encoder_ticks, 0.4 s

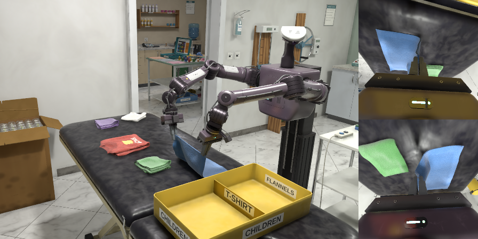R joints 104 14 -126 46 -57 46 43, 679 -138 969, 4 34 -94, -100 1 -4, 3. L joints 106 19 -121 59 -56 36 57, 661 107 976, 9 -33 -94, 99 13 4, 3. Torso joints 722. Base. Camera 1455 1221 1576, -48 -82 -31, -86 50 2
3227,2212,615,2568,1399,2574,2538,3,3254,2262,675,2715,1416,2461,2692,3,722,0,0,2048

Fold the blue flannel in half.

3248,2281,623,2704,1353,2580,2547,0,3272,2310,676,2853,1388,2472,2756,0,722,0,0,2048
